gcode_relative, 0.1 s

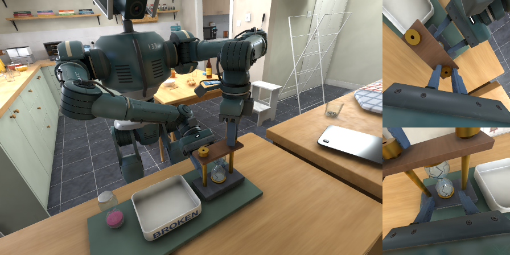R 501 91 47, 83 8 -55, 9 -100 0, 60. L 527 140 157, -1 -1 -100, -67 74 0, 25. Base. Camera 875 -125 437, -80 34 -49, 42 90 -7

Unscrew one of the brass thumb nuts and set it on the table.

T2 G91 G1 X0.0 Y-0.1 Z0.0 A0.4 B0.0 C12.6 S17.2
